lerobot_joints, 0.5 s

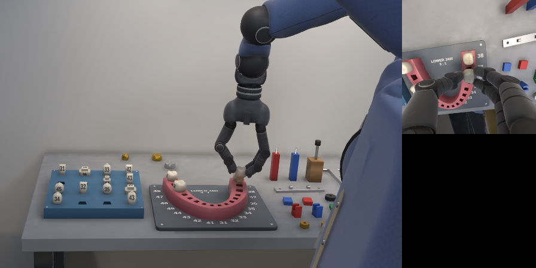R joints 15 126 -28 128 -61 20 -74, 411 -651 892, 1 0 -100, -97 -25 -1, 19, tips 0 -22 177, 15 18 178, -15 20 178. Torso joints 510. Base. Camera 94 777 1420, 27 -92 -30, -95 -31 7
{"j1.pos": 15.0, "j2.pos": 125.9, "j3.pos": -27.8, "j4.pos": 128.0, "j5.pos": -60.8, "j6.pos": 20.4, "j7.pos": -74.4, "grip.pos": 12, "thumb_x.pos": 0.0, "thumb_y.pos": -22.3, "thumb_z.pos": 176.5, "index_x.pos": 15.2, "index_y.pos": 18.5, "index_z.pos": 178.1, "middle_x.pos": -15.2, "middle_y.pos": 19.7, "middle_z.pos": 178.2, "t1.pos": 509.8, "forward.pos": 0.0, "left.pos": 0.0, "turn_left.pos": 0.0}

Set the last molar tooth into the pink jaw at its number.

{"j1.pos": 15.2, "j2.pos": 125.5, "j3.pos": -28.4, "j4.pos": 128.2, "j5.pos": -60.3, "j6.pos": 19.4, "j7.pos": -74.8, "grip.pos": 3, "thumb_x.pos": 0.0, "thumb_y.pos": -14.2, "thumb_z.pos": 173.9, "index_x.pos": 15.2, "index_y.pos": 13.2, "index_z.pos": 176.2, "middle_x.pos": -15.2, "middle_y.pos": 13.1, "middle_z.pos": 175.9, "t1.pos": 509.8, "forward.pos": 0.0, "left.pos": 0.0, "turn_left.pos": 0.0}
